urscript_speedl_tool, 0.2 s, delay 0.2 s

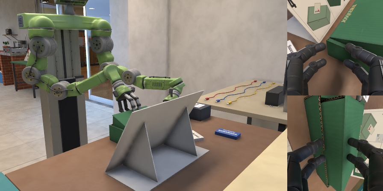R -59 373 1199, 47 75 -47, 53 -66 -53, 44, tips 18 -29 147, 18 32 147, -18 32 148, -18 -29 146. L 118 410 1202, -29 56 -78, -94 -1 35, 36, tips 18 26 147, 18 -26 146, -18 -26 146, -18 26 146. Base. Camera 484, 0 23 97, 100 1 0

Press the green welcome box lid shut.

speedl(in_tool([0.001, -0.028, -0.002, 0.08, -0.02, 0.04]), a=5) # right
rq_move(161) # right
set_thumb([0.000, -0.010, 0.000]) # right
set_index([0.000, 0.013, 0.000]) # right
set_middle([0.000, 0.013, 0.001]) # right
set_ring([0.000, -0.011, 0.003]) # right
speedl(in_tool([0.050, 0.012, -0.084, 0.02, -0.01, 0.02]), a=5) # left
rq_move(180) # left
set_thumb([0.002, -0.013, -0.002]) # left
set_index([0.000, 0.005, 0.000]) # left
set_middle([0.000, 0.005, 0.000]) # left
set_ring([0.000, 0.000, 0.000]) # left
set_base([0.000, 0.000, 0.00])
